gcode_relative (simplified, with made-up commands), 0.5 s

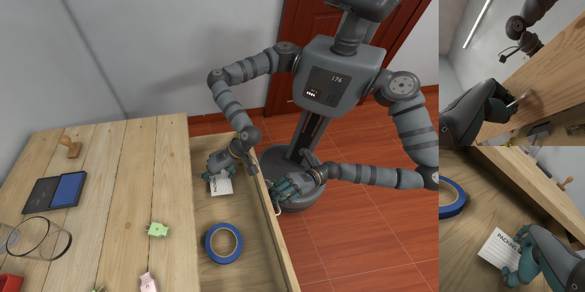R 516 -164 27, -1 1 -100, 71 -70 -1, 41, tips 15 9 116, 15 85 116, 6 44 68, -10 41 61, -22 40 55. L 474 18 50, 72 -41 -56, -49 28 -83, 0, tips 15 -44 123, 21 -51 126, 4 -52 125, -12 -63 121, -28 -49 109. Camera 793 65 668, -49 -39 -78, -59 81 -3

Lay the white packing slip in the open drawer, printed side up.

T1 G91 G1 X0.5 Y0.0 Z-18.5 A0.0 B0.0 C0.0 S38.1
T1 M100 (thumb) -0.4 -3.4 0.2
T1 M100 (index) -0.6 3.1 0.3
T2 M100 (thumb) -7.0 25.1 17.0
T2 M100 (index) 2.3 -18.4 11.0
T2 M100 (middle) -1.0 -7.6 5.2
T2 M100 (ring) -0.7 -2.4 0.8
